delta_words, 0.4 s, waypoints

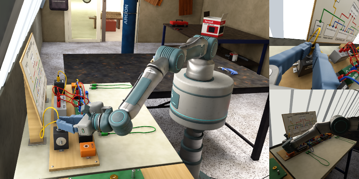R -252 532 915, -95 19 27, 26 -8 96, 9. Base. Camera 655, 3 38 92, 100 -7 0

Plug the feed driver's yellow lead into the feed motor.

R down 7 tipaway 0 close 9 B501501500
